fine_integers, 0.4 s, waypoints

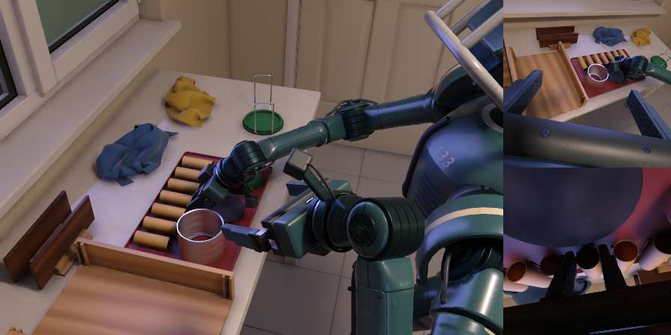R 624 -86 824, 64 3 -77, -6 100 -1, 30. L 347 259 1188, 75 -44 -50, -49 -87 4, 110. Base. Camera 202 749 1669, 25 -74 -62, -95 -32 0
62374,-8609,82414,-762,24482,139,3016,34713,25925,118757,24240,-5997,13886,11000,0,0,0

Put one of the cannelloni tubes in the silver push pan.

62375,-8602,83364,-746,24503,194,1992,34718,25925,118751,24242,-5993,13884,11000,3,-23,0
